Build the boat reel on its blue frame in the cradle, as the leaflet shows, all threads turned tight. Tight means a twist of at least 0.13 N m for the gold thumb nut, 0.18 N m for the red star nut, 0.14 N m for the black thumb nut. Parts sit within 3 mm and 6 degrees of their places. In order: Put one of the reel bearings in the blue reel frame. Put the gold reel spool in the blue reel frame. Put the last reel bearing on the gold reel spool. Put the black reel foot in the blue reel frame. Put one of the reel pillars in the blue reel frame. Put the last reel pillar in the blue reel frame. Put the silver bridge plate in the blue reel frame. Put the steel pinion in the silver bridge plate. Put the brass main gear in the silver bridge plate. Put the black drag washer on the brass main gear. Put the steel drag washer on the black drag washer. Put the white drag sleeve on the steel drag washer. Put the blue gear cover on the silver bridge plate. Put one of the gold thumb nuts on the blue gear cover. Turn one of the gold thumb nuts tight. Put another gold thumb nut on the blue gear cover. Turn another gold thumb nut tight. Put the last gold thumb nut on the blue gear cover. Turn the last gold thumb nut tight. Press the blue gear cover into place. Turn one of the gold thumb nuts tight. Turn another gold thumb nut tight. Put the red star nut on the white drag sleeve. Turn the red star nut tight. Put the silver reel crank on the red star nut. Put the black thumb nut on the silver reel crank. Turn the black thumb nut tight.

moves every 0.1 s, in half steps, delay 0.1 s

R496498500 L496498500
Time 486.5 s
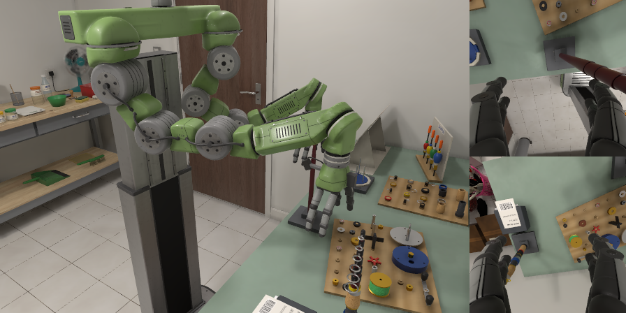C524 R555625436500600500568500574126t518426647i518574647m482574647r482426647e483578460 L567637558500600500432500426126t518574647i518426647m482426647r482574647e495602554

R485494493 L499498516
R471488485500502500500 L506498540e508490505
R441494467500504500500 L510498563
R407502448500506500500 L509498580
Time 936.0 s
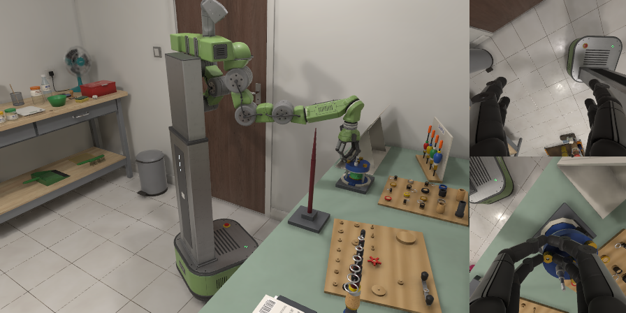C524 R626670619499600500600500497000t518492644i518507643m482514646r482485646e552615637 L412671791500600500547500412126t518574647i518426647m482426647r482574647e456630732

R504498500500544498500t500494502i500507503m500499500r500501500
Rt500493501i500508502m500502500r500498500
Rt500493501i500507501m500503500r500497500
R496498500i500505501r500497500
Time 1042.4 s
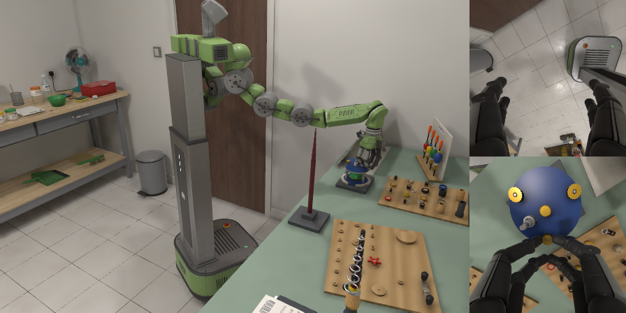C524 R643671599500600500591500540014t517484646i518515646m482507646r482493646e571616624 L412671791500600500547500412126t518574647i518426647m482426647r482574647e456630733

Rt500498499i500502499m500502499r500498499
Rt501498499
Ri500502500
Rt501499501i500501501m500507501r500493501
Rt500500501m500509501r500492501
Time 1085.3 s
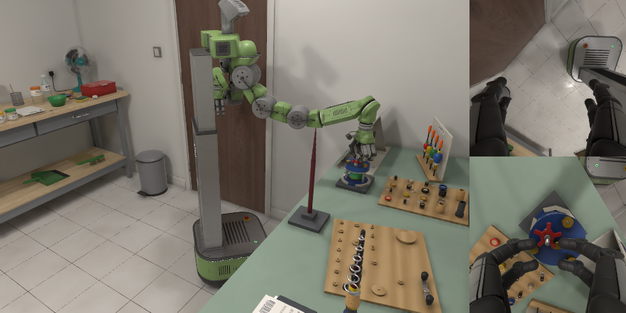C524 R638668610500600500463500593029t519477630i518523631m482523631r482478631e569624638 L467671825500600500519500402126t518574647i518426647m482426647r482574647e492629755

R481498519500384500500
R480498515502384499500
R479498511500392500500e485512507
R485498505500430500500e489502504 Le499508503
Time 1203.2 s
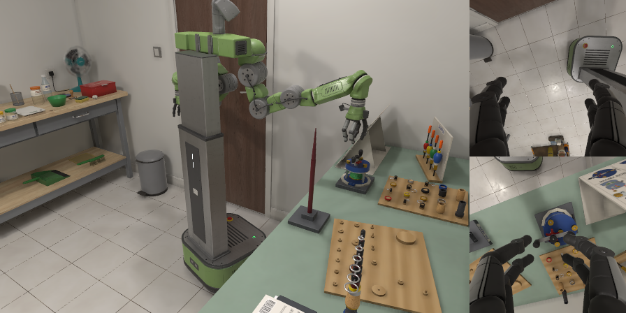C524 R626640609501600500578500562050t518467647i518533647m482533647r482467647e562601646 L407671797500600500561500421126t518574647i518426647m482426647r482574647e460631747

R493494503
hold
hold
hold
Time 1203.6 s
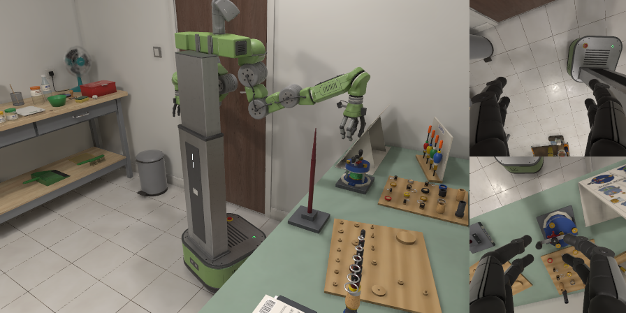C524 R624638610500600500578500562050t518467647i518533647m482533647r482467647e561601646 L407671797500600500561500421126t518574647i518426647m482426647r482574647e460632747

hold
hold
hold
hold
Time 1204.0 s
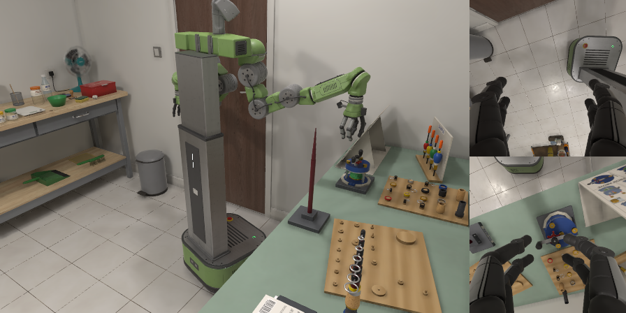C524 R624638610500600500578500562050t518467647i518533647m482533647r482467647e561601646 L407671797500600500561500421126t518574647i518426647m482426647r482574647e460632747

hold
hold
hold
hold
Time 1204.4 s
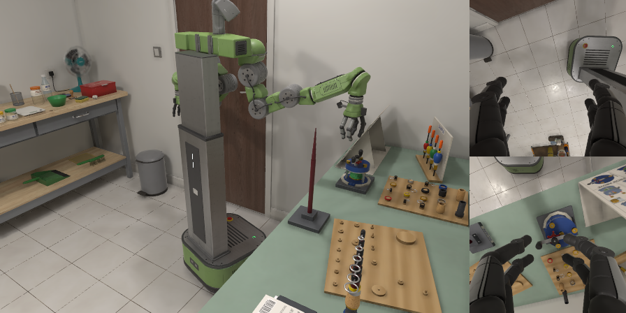C524 R624638610500600500578500562050t518467647i518533647m482533647r482467647e561601646 L407671797500600500561500421126t518574647i518426647m482426647r482574647e460632747

done
